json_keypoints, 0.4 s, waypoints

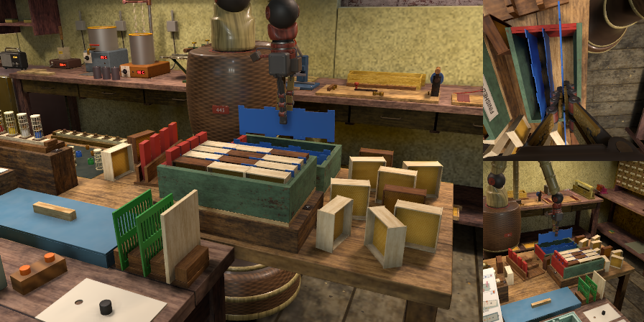R 440 270 901, 0 3 -100, -99 17 1, 1. Base. Camera 1604 481 1211, -90 -26 -35, -27 96 -2
{"arm": {"points": [440.3, 265.9, 1021.2, 450.6, 268.3, 901.2, 429.9, 271.8, 901.3]}, "base": [0.0, 0.0, 0.000]}

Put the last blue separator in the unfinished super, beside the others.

{"arm": {"points": [440.5, 273.5, 987.1, 450.3, 271.8, 867.1, 430.5, 274.8, 867.1]}}
